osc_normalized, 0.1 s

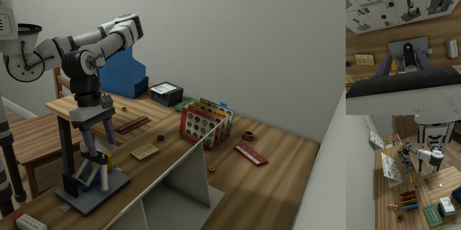R 403 -335 162, 16 -26 -95, -84 -54 1, 60. Base. Camera 272 -954 606, 42 77 -48, 89 -44 9

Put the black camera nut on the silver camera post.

[0.122, 0.090, -0.017, 0.003, 0.069, 0.217, -0.10, 0.000, 0.000, 0.000]
